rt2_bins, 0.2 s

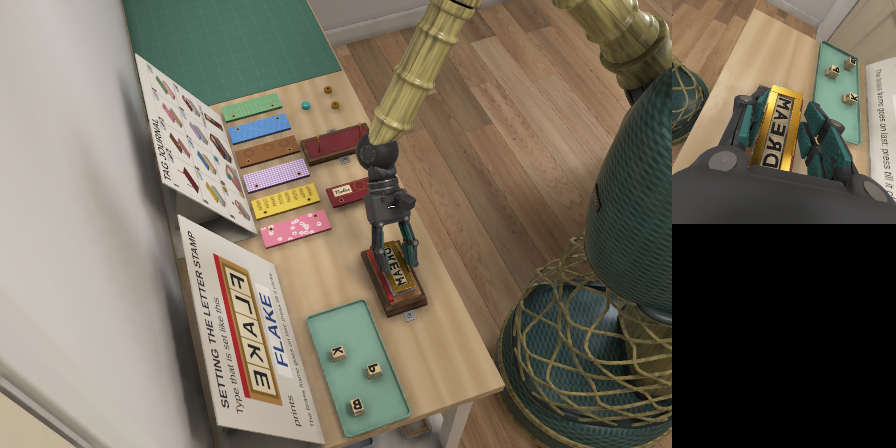R 609 148 89, -22 68 -70, 90 41 12, 49. Camera 600 847 1203, 11 -57 -81, -99 -10 -6

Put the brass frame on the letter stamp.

0 129 129 124 121 137 128 169
